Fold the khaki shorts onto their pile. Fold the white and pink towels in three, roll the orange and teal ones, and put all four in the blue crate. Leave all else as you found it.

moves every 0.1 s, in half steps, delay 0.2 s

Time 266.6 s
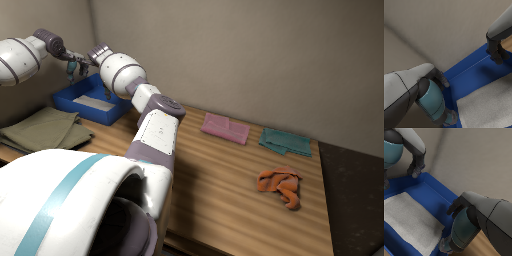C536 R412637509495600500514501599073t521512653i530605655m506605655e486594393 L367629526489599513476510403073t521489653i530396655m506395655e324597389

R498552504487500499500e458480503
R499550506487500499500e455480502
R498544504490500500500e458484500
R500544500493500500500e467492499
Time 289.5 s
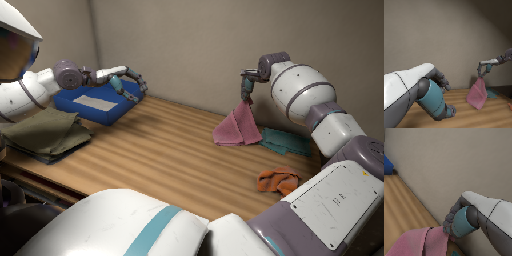C536 R570612477500598517497483598000t521550653i529561654m506564654e593576329 L457608455575566497466534412045t522475654i530409654m506409654e316617373

R469438470504512499500
R468440469504512499500e513472484
R467440467504514499500e511470485
R467440467504514499500e507472490
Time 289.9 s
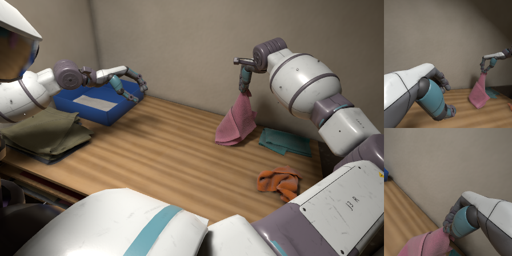C536 R563598470502598521507479597000t521550653i529561654m506564655e596572325 L457608455575566497466534412045t522475654i530409654m506409654e316617373

R466442465504512499500
R466448465503512500500
R464452467502514499500
R464452467503514498500
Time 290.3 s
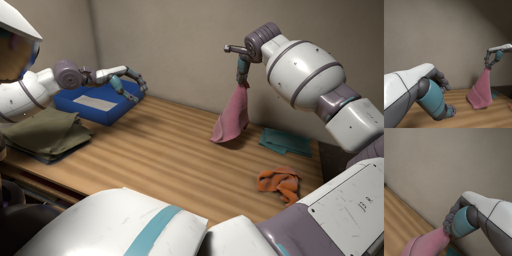C536 R556585463504597525517475595000t521550653i529561654m506565655e598566322 L457608455575566497466534412045t522475654i530409654m506409654e316617373

R464460467503512498500
R467466467503512498500
R468470469502512499500e498478501
R470472468502512499500e497476502
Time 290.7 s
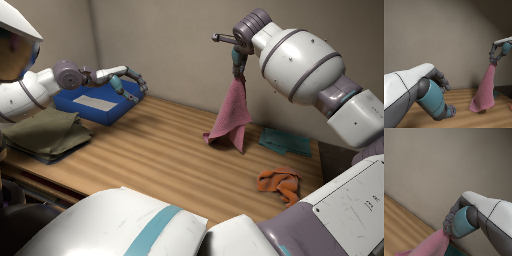C536 R549576456508596527526472592000t521550653i529561654m506565655e598563322 L457608455575566497466534412045t522475654i530409654m506409654e316617373

R470476468502512499500e496480505
R470480468502514499500
R470482468502512499500
R470478468502512499500
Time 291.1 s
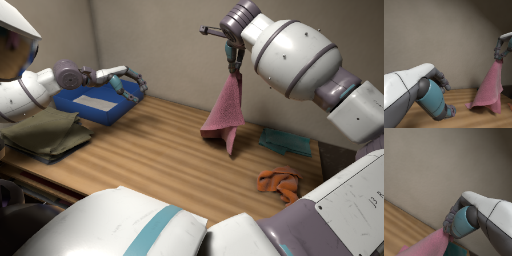C536 R543569449511595529534469589000t521550653i529561654m506565655e598559322 L457608455575566497466534412045t522475654i530409654m506409654e316617373

R471482466500512497500
R472484468500512497500
R475488471500510500500
R476492473500510500500e491486511
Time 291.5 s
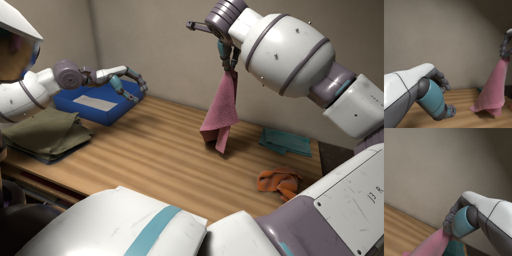C536 R537566442514594530541467585000t521550653i529561654m506565655e597556324 L457608455575566497466534412045t522475654i530409654m506409654e316617373

R481496477499508498500e493484507
R485496482500506497500
R490498490
R494500495500504500500
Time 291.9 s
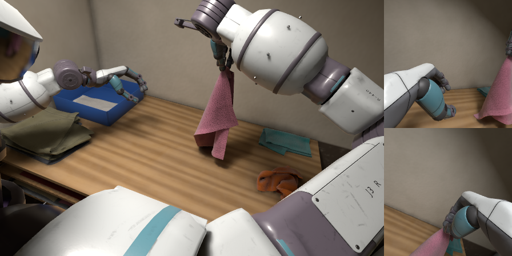C536 R533564436516594530547466582000t521550653i529561654m506565655e596554325 L457608455575566497466534412045t522475654i530409654m506409654e316617373

R498500497498502501500
R499500498
hold
hold
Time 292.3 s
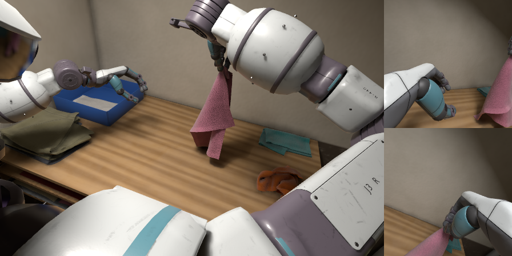C536 R531563434518594530549465580000t521550653i529561654m506565655e595553326 L457608455575566497466534412045t522475654i530409654m506409654e316617373

hold
hold
hold
hold
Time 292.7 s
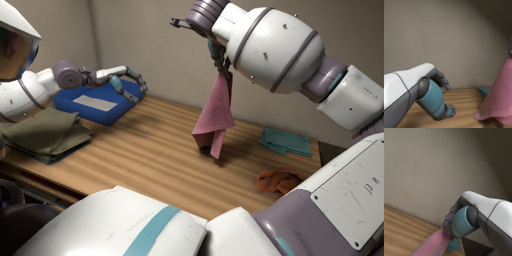C536 R531564434517594529549466581000t521550653i529561654m506565655e595553326 L457608455575566497466534412045t522475654i530409654m506409654e316617373

hold
hold
hold
hold
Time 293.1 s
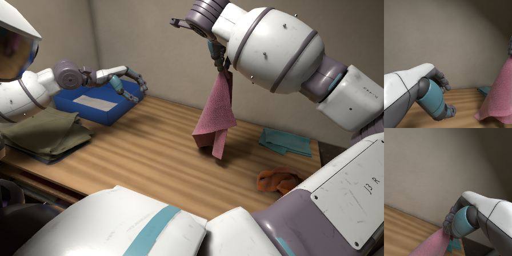C536 R531564434517594529549466581000t521550653i529561654m506565655e595553326 L457608455575566497466534412045t522475654i530409654m506409654e316617373

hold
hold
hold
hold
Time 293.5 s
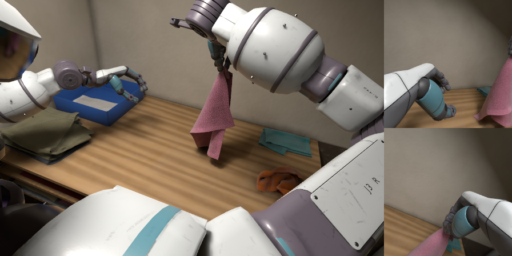C536 R531564434517594529549466581000t521550653i529561654m506565655e595553326 L457608455575566497466534412045t522475654i530409654m506409654e316617373

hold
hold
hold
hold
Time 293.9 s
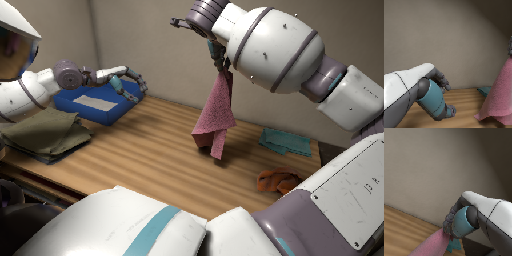C536 R531564434517594529549466581000t521550653i529561654m506565655e595553326 L457608455575566497466534412045t522475654i530409654m506409654e316617373

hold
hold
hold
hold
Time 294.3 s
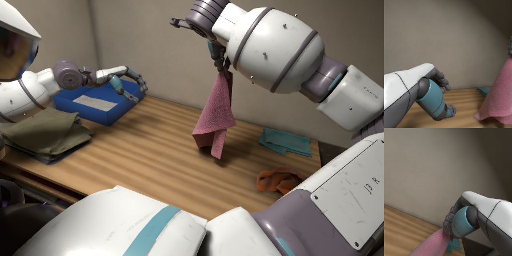C536 R531564434517594529549466581000t521550653i529561654m506565655e595553326 L457608455575566497466534412045t522475654i530409654m506409654e316617373

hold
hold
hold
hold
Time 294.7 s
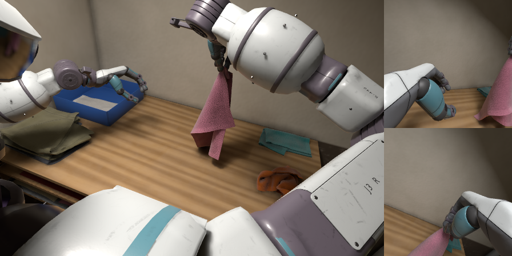C536 R531564434517594529549466581000t521550653i529561654m506565655e595553326 L457608455575566497466534412045t522475654i530409654m506409654e316617373

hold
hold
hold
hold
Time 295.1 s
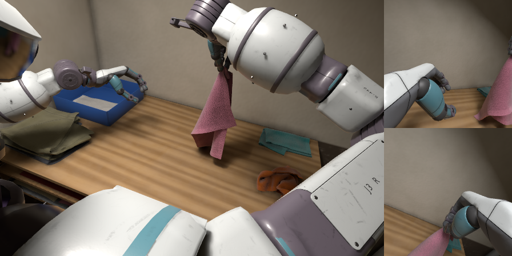C536 R531564434517594529549466581000t521550653i529561654m506565655e595553326 L457608455575566497466534412045t522475654i530409654m506409654e316617373

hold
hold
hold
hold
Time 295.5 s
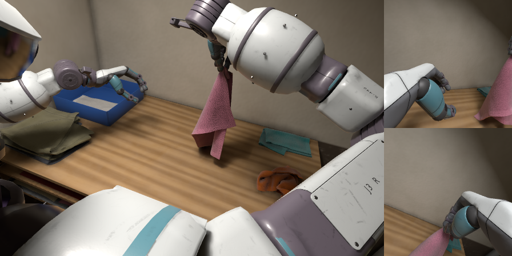C536 R531564434517594529549466581000t521550653i529561654m506565655e595553326 L457608455575566497466534412045t522475654i530409654m506409654e316617373

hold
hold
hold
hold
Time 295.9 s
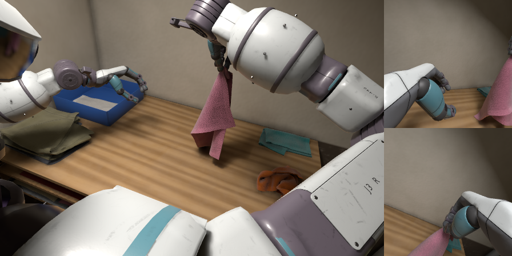C536 R531564434517594529549466581000t521550653i529561654m506565655e595553326 L457608455575566497466534412045t522475654i530409654m506409654e316617373

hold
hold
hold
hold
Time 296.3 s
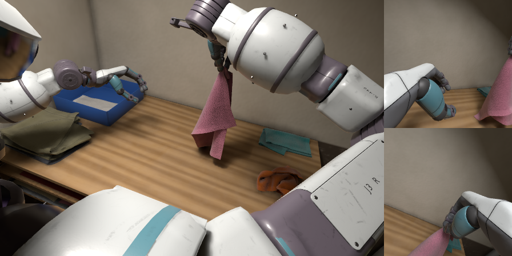C536 R531564434517594529549466581000t521550653i529561654m506565655e595553326 L457608455575566497466534412045t522475654i530409654m506409654e316617373

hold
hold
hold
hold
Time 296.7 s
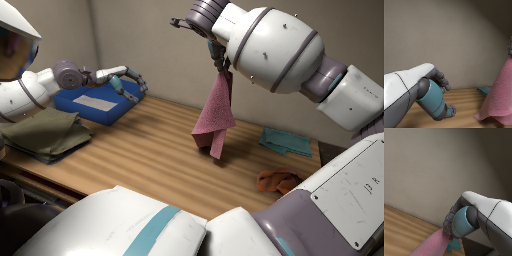C536 R531564434517594529549466581000t521550653i529561654m506565655e595553326 L457608455575566497466534412045t522475654i530409654m506409654e316617373

R500498500500498500500
R499498498500496500500
R498496497502490499500
R497494495502486499500
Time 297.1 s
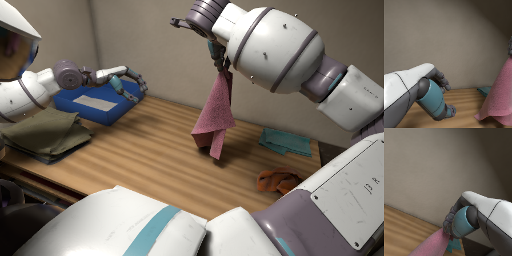C536 R531563434517594529548466581000t521550653i529561654m506565655e595553326 L457608455575566497466534412045t522475654i530409654m506409654e316617373

R497492492500480500500
R495490493500476500500
R495488493501472502500
R494488492500468503500
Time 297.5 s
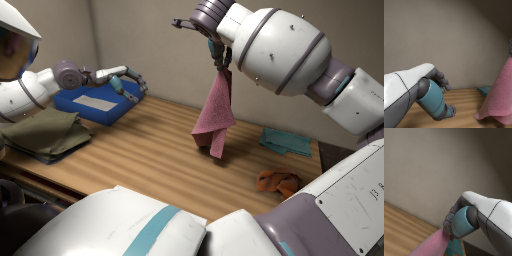C536 R530562433515594531540465585000t521550653i529561654m506565655e597554323 L457608455575566497466534412045t522475654i530409654m506409654e316617373

R493490490500466503500e521506461
R493490490501468502500e519504462
R494490492501468502500
R494490492501466502500
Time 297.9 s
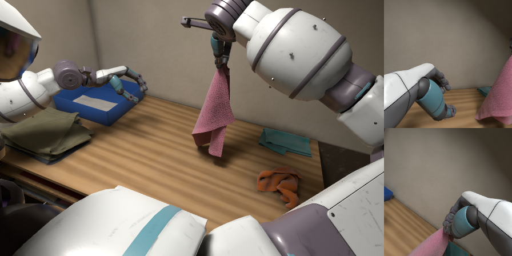C536 R528560432508594533520466592000t521550653i529561654m506565655e601556316 L457608455575566497466534412045t522475654i530409654m506409654e316617373

R494492492501466502500
R494494492500468503500
R494496492500468503500
R493498493500468503500
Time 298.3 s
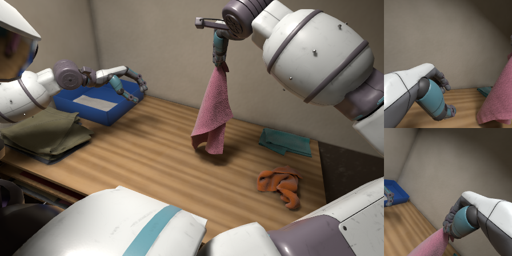C536 R526558430500594535498465594000t521550653i529561654m506564654e604558310 L457608455575566497466534412045t522475654i530409654m506409654e316617373

R493500493500468500500
R493500493500468500500e507506485
R493498493500468503500
R493498493500466503500
